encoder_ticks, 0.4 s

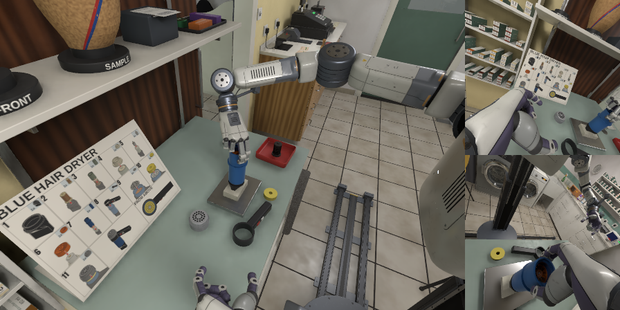R joints 92 15 -109 46 139 -91 -112, 602 -96 193, 2 0 -100, -74 67 -1, 49, tips 15 17 124, 24 82 125, 6 82 125, -10 42 56, -22 42 51. L joints -45 69 28 131 65 -19 73, 449 278 233, 30 -81 -50, -94 -35 0, 52, tips 15 -1 124, 15 -92 125, 6 -43 75, -10 -40 66, -22 -39 59. Torso joints 802. Base. Camera 364 458 688, 32 -70 -64, -90 -44 3
3098,2217,805,2574,3633,1017,772,49,15,17,124,24,82,125,6,82,125,-10,42,56,-22,42,51,1534,2837,2362,3536,2787,1836,2873,52,15,-1,124,15,-92,125,6,-43,75,-10,-40,66,-22,-39,59,802,0,0,2048

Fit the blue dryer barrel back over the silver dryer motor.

3174,2418,746,2935,3582,1490,1347,35,22,67,102,21,54,119,6,55,116,-11,42,56,-21,41,52,1532,2838,2366,3536,2791,1835,2873,52,15,-1,124,15,-92,125,6,-43,74,-10,-41,65,-21,-39,60,801,0,0,2048
